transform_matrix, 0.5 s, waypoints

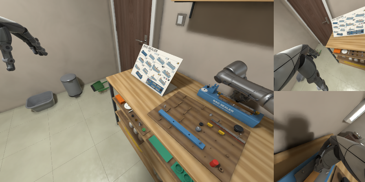R 662 -613 77, -1 -3 -100, -42 -91 3, 6, tips 17 35 122, 19 67 124, 7 48 71, -11 46 64. L 472 399 414, 0 0 -100, -100 0 0, 104, tips 9 10 133, 25 -112 135, 6 -113 135, -11 -113 131. Base. Camera 139 5 568, 76 5 -65, 6 -100 0
right matrix: 0.906 -0.424 -0.013 0.662 -0.424 -0.905 -0.030 -0.613 0.001 0.033 -0.999 0.077; gripper: 0.006; thumb: 0.017 0.035 0.122; index: 0.019 0.067 0.124; middle: 0.007 0.048 0.071; ring: -0.011 0.046 0.064
left matrix: 0.000 -1.000 -0.002 0.472 -1.000 0.000 0.000 0.399 0.000 0.002 -1.000 0.414; gripper: 0.104; thumb: 0.009 0.010 0.133; index: 0.025 -0.112 0.135; middle: 0.006 -0.113 0.135; ring: -0.011 -0.113 0.131
base: 0.000 0.000 0.000

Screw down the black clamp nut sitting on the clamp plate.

right matrix: 0.938 0.347 0.007 0.662 0.347 -0.937 -0.029 -0.615 -0.004 0.030 -1.000 0.076; gripper: 0.013; thumb: 0.016 0.031 0.122; index: 0.018 0.072 0.124; middle: 0.007 0.047 0.073; ring: -0.011 0.045 0.066
left matrix: 0.000 -1.000 -0.001 0.472 -1.000 0.000 0.000 0.399 0.000 0.001 -1.000 0.414
